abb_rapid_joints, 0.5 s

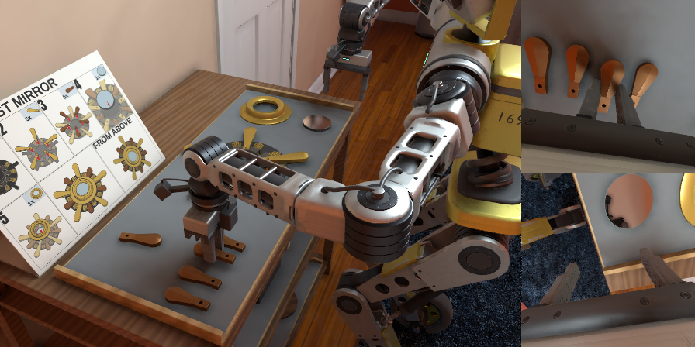R joints 108 52 -107 133 -84 81 -10, 315 -171 875, 0 0 -100, 100 -2 0, 90. L joints 63 83 -68 100 -94 86 17, 383 456 823, 0 0 -100, 2 -100 0, 23. Torso joints 319. Base. Camera 63 972 1457, 32 -73 -60, -91 -41 1
T_ROB_R: MoveAbsJ [108.3,52.2,-107.3,133.3,-83.9,80.6,-10.2], vmax, fine, tool0;
T_ROB_R: g_MoveTo 90.0;
T_ROB_L: MoveAbsJ [63.2,83.1,-68.1,99.7,-94.0,85.8,17.2], vmax, fine, tool0;
T_ROB_L: g_MoveTo 23.0;
Set_torso [318.6];
Set_base [0.0,0.0,0.0];

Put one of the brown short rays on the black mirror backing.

T_ROB_R: MoveAbsJ [108.4,52.3,-107.2,133.3,-83.8,80.7,-10.2], vmax, fine, tool0;
T_ROB_L: MoveAbsJ [73.2,66.1,-71.3,97.4,-96.5,93.9,44.7], vmax, fine, tool0;
T_ROB_L: g_MoveTo 0.4;
